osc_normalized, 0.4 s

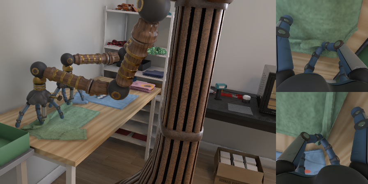R 597 -226 822, 0 0 -100, 75 -66 0, 0, tips 0 -12 177, 116 0 177, 0 7 174, -116 0 177. L 630 73 823, 0 0 -100, -68 73 0, 0, tips 0 11 177, 115 0 177, 0 -7 174, -116 0 177. Base. Camera 54 1207 1427, 6 -95 -32, -99 -9 9

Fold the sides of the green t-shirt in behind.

[0.016, -0.006, -0.024, 0.000, 0.000, 0.000, 1.00, 0.000, 0.000, 0.000, 0.000, 0.000, 0.000, 0.000, 0.000, 0.000, 0.000, 0.000, 0.000, 0.014, -0.007, -0.025, 0.000, 0.000, 0.000, 1.00, 0.000, 0.000, 0.000, 0.000, 0.000, 0.000, 0.000, 0.000, 0.000, 0.000, 0.000, 0.000, 0.000, 0.000, 0.000]
